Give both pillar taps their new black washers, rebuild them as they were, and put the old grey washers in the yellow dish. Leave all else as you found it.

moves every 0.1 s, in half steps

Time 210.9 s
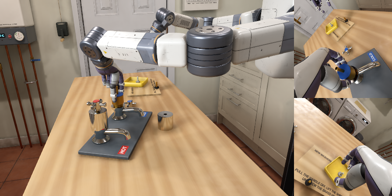C520 R495552534500600500401500486025t515519625i515574625m507544574r490541566l478539559e583520589 L470566439500600499497499400036t514479624i524428626m506429625r490460565l479461559e534519373

L501498502501394502500i498513497m499509497r500500497l501500497
L501498502501404502500t503479495i498515497m500510497r500500497l501500497
Re500502500 L500498503501408502500r500500497e521462464
L500498503501412502500i499514497r500500497l500500498e511456482
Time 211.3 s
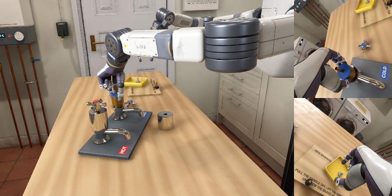C520 R495552534500600500401500486025t515519625i515574625m507544574r490541566l478539559e583520589 L470566439501600499559499419034t514479624i524429626m506430625r490460561l480461555e540513361

L501498502501414502500r500500497l500500498
L500498503501412502500e494470509
L500498503500408500500
L500498503500402500500t505478495r499499498l500499499
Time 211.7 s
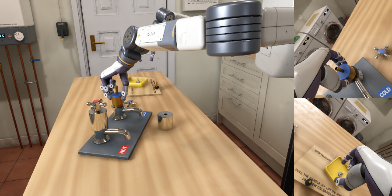C520 R495552534500600500401500486025t515519625i515574625m507544574r490541566l478539559e583520589 L471566439501600500594499465034t513479624i525429626m506430625r491460559l479461553e540507362

L500500503498390501500e466490564
L498498504498376501500
L498498504498370501500r500498499l500499499e454496608
L498500504497368500500
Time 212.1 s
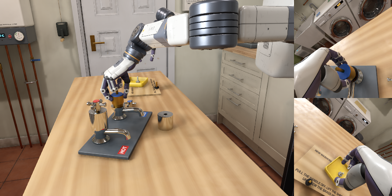C520 R495552534500600500401500486025t515519625i515574625m507544574r490541566l478539559e583520589 L471566439501600501591499541034t513479624i525430626m506430625r490459557l479460552e533506376

L498498504497368500500
L498500504497366500500e472508629
L498502504497368500500e482482632
L498500504497374500500e493476626
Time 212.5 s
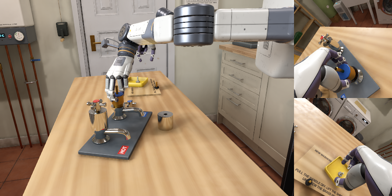C520 R495552534500600500401500486025t515519625i515574625m507544574r490541566l478539559e583520589 L471566439500600500528500596034t513479624i525430626m506430625r490458556l478459551e528506399

L497498502498388501500t507477494r500499499l500499500
L497500502500412500500
L497500502500448500500
hold
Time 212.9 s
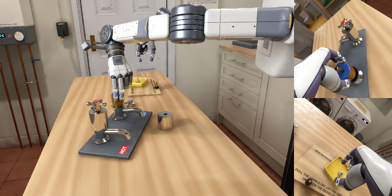C520 R495552534500600500401500486025t515519625i515574625m507544574r490541566l478539559e583520589 L471566440500600500469500595034t513479624i525429626m506430625r490457556l478458551e527508415

hold
hold
L498502501
hold
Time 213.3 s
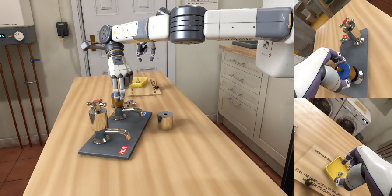C520 R495552534500600500401500486025t515519625i515574625m507544574r490541566l478539559e583520589 L471566440500600500468500595034t514479624i525429626m506430625r490457556l478458551e528508415

hold
L497500500
Lt504484496i498511497m500507498
Lt501494499i499504499m500502499
L494500499500508500500t500501500i500499500m500499500
L494500499500534500500t500503500i500497500m500497500
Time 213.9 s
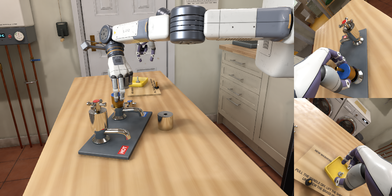C520 R495552534500600500401500486025t515519625i515574625m507544574r490541566l478539559e583520589 L471566440499600500471500596037t514480624i525427626m506428625r490457556l478458551e527508415

L496500498500566500500t501505500i500495500m500495500
L497500500500598500500t501505500i500494500m500495500r500502504l501502502e501462416
L500498500500618500500t501502500i499497500m500496500r500501504l500501503
L502498499499628498500m500499500r500502507l501502505
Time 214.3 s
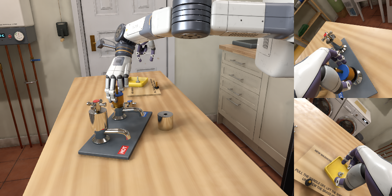C520 R495552534500600500401500486025t515519625i515574625m507544574r490541566l478539559e583520589 L470566439500600500535500594047t515484624i524422626m506422625r490459559l478459553e528502401

L503498500499632498500t500499500e521472386
L501500502500632500500m500501500r500500504l500500502
L501500502502630499500i500501499r500500502l500500502e535486388
L502500499502630499500r500500502
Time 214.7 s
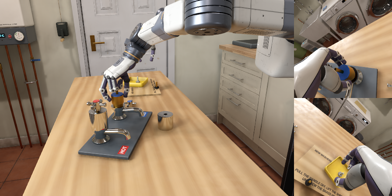C520 R495552534500600500401500486025t515519625i515574625m507544574r490541566l478539559e583520589 L470566440501600499595500533046t515484624i524423625m506423625r490460564l478460557e532498379

L502498499502628499500l500500502e542504403
L500498500501614502500r500500501e536500428
L498498501501598502500l500500501
L498500501503586500500e517504469
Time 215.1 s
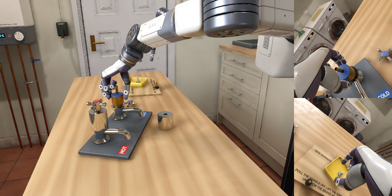C520 R495552534500600500401500486025t515519625i515574625m507544574r490541566l478539559e583520589 L471566440500600499592500460045t515484624i524423625m506423625r490460566l478460559e539498365

L497502500502582499500
L496500498502578499500l501501501
L497500500500578500500e500552493
L498500501501582502500e491576504
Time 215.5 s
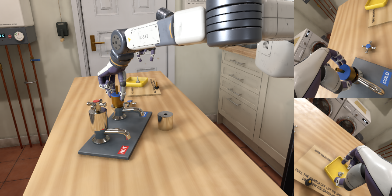C520 R495552534500600500401500486025t515519625i515574625m507544574r490541566l478539559e583520589 L470566440500600499560499420045t515484624i524423625m506423625r490460566l479461560e540503362

L500502500500590500500e487592522
L500502500500596500500e478592547
L499500498500606500500
L500502500500618500500
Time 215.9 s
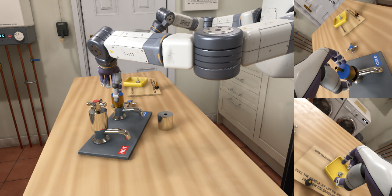C520 R495552534500600500401500486025t515519625i515574625m507544574r490541566l478539559e583520589 L470566439500600499499499400045t515484624i524423625m506423625r490460566l479461560e536519370

L501500502500614500500
L502500503500602500500
L501498502500568500500
hold
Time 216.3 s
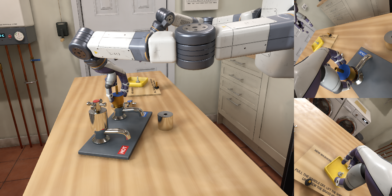C520 R495553534500600500401500486025t515519625i515574625m507544574r490541566l478539559e583520589 L471566440500600501444501417046t515484624i524423625m506423625r490460566l479461560e529519392

hold
hold
hold
hold
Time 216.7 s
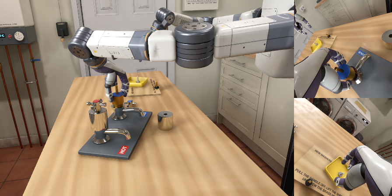C520 R495552534500600500401500486025t515519625i515574625m507544574r490541566l478539559e583520589 L471566439500600500443500418046t515484624i524423625m506423625r490460566l479461560e528518394

Lt500498500i500501500m500502500
Lt500495500i500504500m500505500
L500500500500496500500
L499500498500488500500t500496500i500504500m500505500e503494480
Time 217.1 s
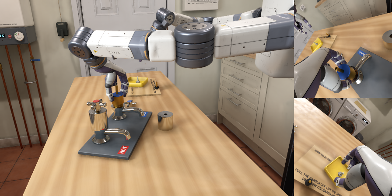C520 R495552534500600500401500486025t515519625i515574625m507544574r490541566l478539559e583520589 L471566440500600500445500417039t515481624i524427625m506427625r490460566l479461560e528518394

L499500498500464500500t500501500i500504500m500505500
L499500498500434500500i500501501m500501500
L500500497500404500500t501492499i499502500m500503499l500500499
L500500497500386500500t502482497i499505499m500505498r500500497l500500498e547504376
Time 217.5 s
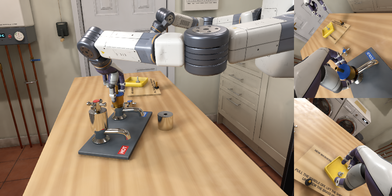C520 R495552534500600500401500486025t515519625i515574625m507544574r490541566l478539559e583520589 L470566439500600499488499401037t515480624i524427626m506428625r490460566l479461559e532519379

L499498498501386502500t502477495i499510498m500510497l501500497
L500498500501396502500t502480495i499511497m500511496r500500497
L500498503501404502500t502479495i498513497m499513496r500500497l501500497e531468441
L500498503501408502500t502482496i498511498m499511497
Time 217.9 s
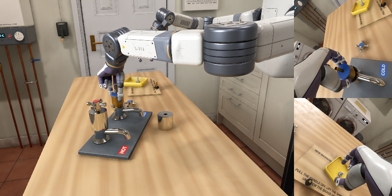C520 R495553534500600500401500486025t515519625i515574625m507544574r490541566l478539559e583520589 L471566439500600499553499415035t515479624i524428625m506429625r491460561l480461556e540516363

L498498501501410502500t502479495i498511498m499511497r500500497l500500498e513478480
L498498501503412500500t502480495i499510498m500510497r500500497l500500498
L498498501503408500500t502478494i499511497m500511496l500500498
L498498501500404500500r499499498l500499498
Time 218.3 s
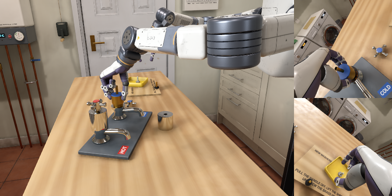C520 R495552534500600500401500486025t515519625i515574625m507544574r490541566l478539559e583519589 L471566439501600500592499460035t515479624i524428625m506429625r491460558l479461553e541513361

L498498501500396500500r499499498
L498498501498384501500l500499499e462496569
L498498501498374501500
L498498501498368501500i498510498r500499499l500499499e454494608
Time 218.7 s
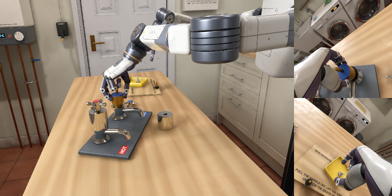C520 R495552534500600500401500486025t515519625i515574625m507544574r490541566l478539559e583520589 L471566439500600500594500534035t514479624i524429625m506429625r490459557l479460552e535512372

L498498501500366500500
L498498501499366498500e466506624
L500500500498368497500r500498499l500499499e473484626
Re500500500 L500500500498368497500e482460629
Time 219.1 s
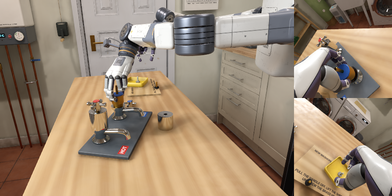C520 R495552534500600500401500486025t515519625i515574625m507544574r490541566l478539559e583519589 L471566439500600501534499594035t513479624i524429625m506429625r490457556l478459551e528512393

L500498500497374500500e490474623
Re501498502 L498498501499390498500e498492607
Re500498500 L500498500500418500500t505478495e503498583
L500498500500456500500
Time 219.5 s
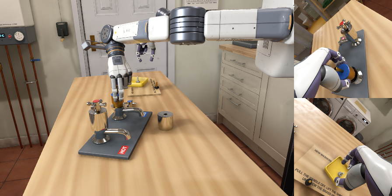C520 R495552534500600500401500486025t515519625i515574625m507544574r490541566l478539559e583519589 L470566439499600500470500596035t513479624i524429625m506429625r490457556l478458550e527508413

hold
hold
hold
Lt503488498i499506499m500506498
L500498500500506497500t500499500i500501500m500501500
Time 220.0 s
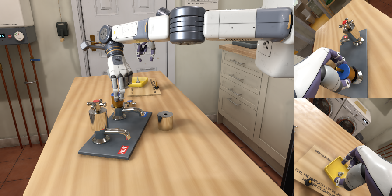C520 R495552534500600500401500486025t515519625i515574625m507544574r490541566l478539559e583519589 L471566439499600499468500595036t514479624i524428625m506429625r490457556l478458550e528508415

L498498501502534499500t500502500i500498500m500498500
L498500501502566499500t500504500i500496500m500496500
L500500500502598499500t500504500i500496500m500496500e500460417
L502500499500616500500
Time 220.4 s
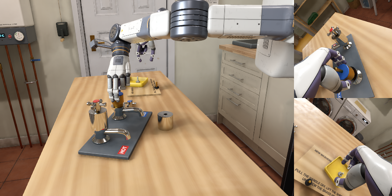C520 R495552534500600500401500486025t515519625i515574625m507544574r490541566l478539559e583519589 L470566440500600500514500599044t514483624i524424626m506424626r490457556l478458550e527505406

L502498499500630500500
L503500500500632500500r500502504l500501503e521470386
L503500500500632500500t501500500
L503500500499630498500r500503504l501502506e535486388
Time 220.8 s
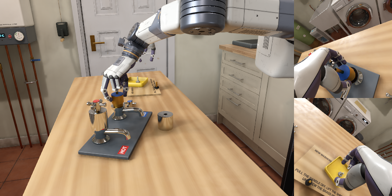C520 R495552534500600500401500486025t515519625i515574625m507544574r490541566l478539559e583519589 L470566439500600500585500553045t514484624i524424626m506423626r490459559l478459553e531498385

L503500500500632497500t501499500r500501505l501501503
L500500500502630499500m501500500l500500503e542504403
L500500500503616500500r500499503l500500502e536500428
L497500500503598500500r500500502
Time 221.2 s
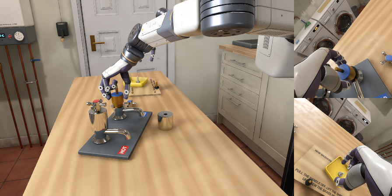C520 R495552534500600500401500486025t515519625i515574625m507544574r490541566l478539559e583519589 L471566439500600499597499474045t515483624i524424626m507423626r490459564l478460557e538498367

L498498501503586500500r500500502l500500502
L497500500503580500500r500500502
L497500500501580502500l501500501
L499500498500578500500l501501501
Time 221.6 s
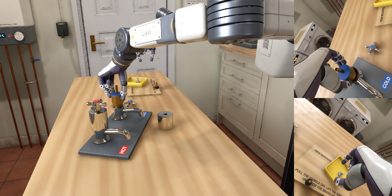C520 R495552534500600500401500486025t515519625i515574625m507544574r490541566l478539559e583519589 L471566440500600500570500428045t515483624i524424626m507423626r490459566l479460559e540501362

L500500500500582500500e489568508
L498500501500590500500e483592528
Re499502498 L500502500500596500500e476594548
L499504498500608500500
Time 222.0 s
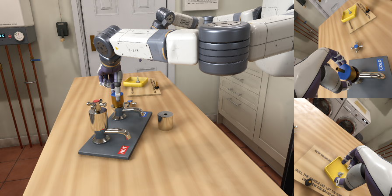C520 R495552534500600500401500486025t515519625i515574625m507544574r490541566l478539559e583519589 L470566439500600499518499402045t515483624i524424626m507423626r490459566l479461560e538516366

L500504500500618500500
L500498503500614500500
L502498503500600500500
L501496502500568500500
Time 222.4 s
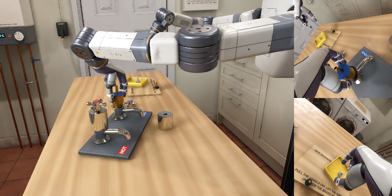C520 R495552534500600500401500486025t515519625i515574625m507544574r490541566l478539559e583520589 L471566440501600501450501413045t515483624i524424626m507423626r490459566l479461560e530519388

hold
hold
hold
L500500500498500501500
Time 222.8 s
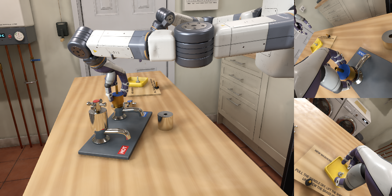C520 R495552534500600500401500486025t515519625i515574625m507544574r490541566l478539559e583520589 L471566439500600500443500418045t515483624i524424626m507423626r490459566l479461560e528518394

hold
hold
Lt500495500i500505500m500506500
L499500498500498500500
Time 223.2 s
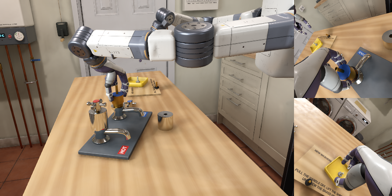C520 R495552534500600500401500486025t515519625i515574625m507544574r490541566l478539559e583520589 L471566440500600500443500418040t515482624i524426626m507427626r490459566l479461560e528518394

L499500498500494500500t500499500i500505500m500506500
L500500500500488500500i500501500m500501500e501494479
L500500500500464500500t501491498i499504499m499505498r500500499l500500499
L499500498500434500500t502482496i499507498m499508497r500500497l500500497
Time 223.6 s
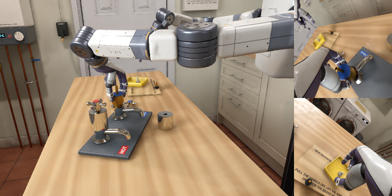C520 R495553534500600500401500486025t515519625i515574625m507544574r490541566l478539559e583520589 L471566440500600499457499410037t515481624i524428625m506429625r490460565l479461559e529517390

L499498498500406500500t502477494i499511497m499510496l501500497
L499498498501388502500t501485498i499507499m500507498r500500497
L500498500501388502500t501484497i499509499m500508498r500500497l501499497e545492398
L500498500501396502500t501482496i498510498m500509497
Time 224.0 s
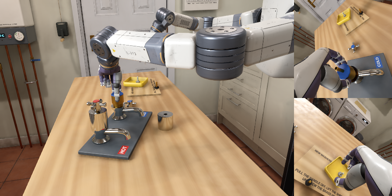C520 R495552534500600500401500486025t515519625i515574625m507544574r490541566l478539559e583520589 L471566439500600499525499403035t515479624i524428626m506429625r490460561l479460555e537519368

L500498500501404502500t502480495i498511497m500510496r500500497l500500498
L500498500501408502500t502482496i498510498m500509497r500500497l500500498e519464463
Re500506500 L500498500500410500500t501486497i499507498m500507498l500500498e510472480
L498498501502410499500t502484496i499508498r499499498l500499498
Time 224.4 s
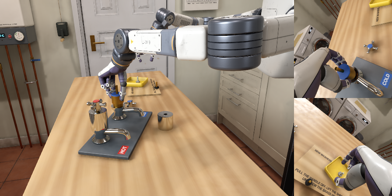C520 R495552534500600500401500486025t515519625i515574625m507544574r490541566l478539559e583520589 L471566439500600499575499434036t514479624i524428625m506429625r491460558l479460553e541513360

L498498501502406499500t502482496i499510498m500509497r499499498
L498498501501400502500t502479495m500510497l500499499
L498498501498392501500i498510498r500499499l500499499
L498498501500380500500
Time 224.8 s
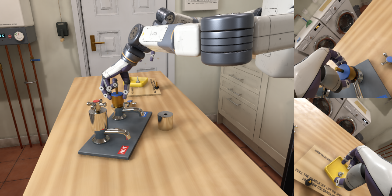C520 R495552534500600500401500486025t515519625i515574625m507544574r490541566l478539559e583520589 L471566439500600500600500495035t514479624i524429625m506429625r490459557l478459551e538512364

L498498501500372500500t503479495r500498499e456500591
L498498501500368500500
L498498501497366500500e460502619
L498500501499366498500e466502624
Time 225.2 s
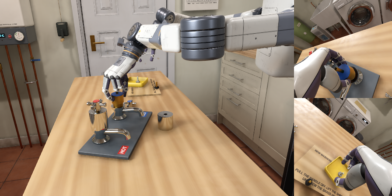C520 R495552534500600500401500486025t515519625i515574625m507544574r490541566l478539559e583520589 L471566439500600501569500572035t513479624i524429625m506429625r490457556l478459551e531513382

L500500503498366497500e474476628
Re500496500 L500498500498368497500e484458631
Re500496500 L500494500499376498500e492460624
L500492500499392498500
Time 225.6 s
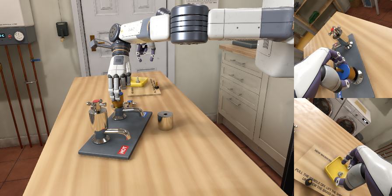C520 R495552534500600500401500486025t515519625i515574625m507544574r490541566l478539559e583519589 L470565439500600500493500600035t513479624i523429625m506429625r490457556l478459551e527507405

L500492500500422500500e501498580
L501496502502460499500
L501498502500486500500
Lt503482496i499508498m500508497
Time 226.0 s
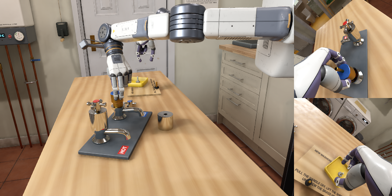C520 R495552534500600500401500486025t515519625i515574625m507544574r490541566l478539559e583519589 L470565440500600500467500594035t515479624i524429625m506429625r490457556l478459551e528507415

Lt503486498i499507499m500507498
Lt502485497
L500490500t501485497m500506498
L500464500e503468500
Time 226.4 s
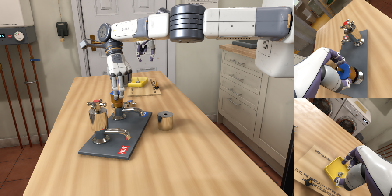C520 R495552534500600500401500486025t515519625i515574625m507544574r490541566l478539559e583519589 L470564440500600500467500594036t516480624i524428626m506429625r490457556l478459551e528507416

L493446500500514500500e504450499
L477446500500544500500t501483497i499509498m500508498e504444489
L458470497502576499500t501481495i499510497m500509497e502458473
L438498494502598499500t501479495i499511497m500510497e500472460
